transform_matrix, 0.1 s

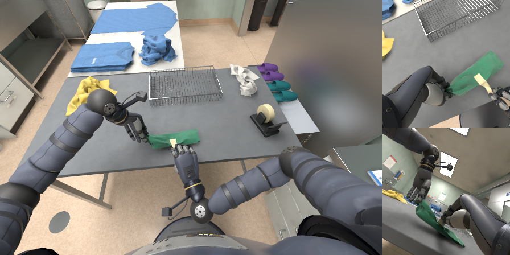R 409 28 902, 85 29 -45, 46 4 89, 0, tips 12 43 125, 19 49 125, 3 50 127, -12 47 122, -27 49 109. L 470 135 909, -43 -28 -86, -89 -3 46, 0, tips 16 -37 124, 21 -53 126, 4 -48 125, -13 -47 122, -28 -49 110. Base. Head -6 54. Camera 123 -7 1438, 58 -6 -81, -10 -99 0
right matrix: -0.280 0.455 0.845 0.409 0.955 0.041 0.295 0.028 0.100 0.889 -0.446 0.902; gripper: 0.000; thumb: 0.012 0.043 0.125; index: 0.019 0.049 0.125; middle: 0.003 0.050 0.127; ring: -0.012 0.047 0.122; little: -0.027 0.049 0.109
left matrix: 0.157 -0.889 -0.430 0.470 -0.958 -0.032 -0.285 0.135 0.239 0.456 -0.857 0.909; gripper: 0.000; thumb: 0.016 -0.037 0.124; index: 0.021 -0.053 0.126; middle: 0.004 -0.048 0.125; ring: -0.013 -0.047 0.122; little: -0.028 -0.049 0.110
base: 0.000 0.000 0.000
head: -0.102 0.948

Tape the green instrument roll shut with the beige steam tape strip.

right matrix: -0.273 0.455 0.848 0.409 0.957 0.041 0.286 0.028 0.095 0.889 -0.447 0.902; thumb: 0.017 0.067 0.116; index: 0.019 0.036 0.120; middle: 0.004 0.041 0.122; little: -0.027 0.050 0.109
left matrix: 0.182 -0.858 -0.480 0.471 -0.954 -0.035 -0.299 0.134 0.240 0.512 -0.825 0.915; gripper: 0.001; thumb: 0.018 -0.064 0.112; index: 0.020 -0.036 0.119; middle: 0.005 -0.042 0.122
head: -0.105 0.947
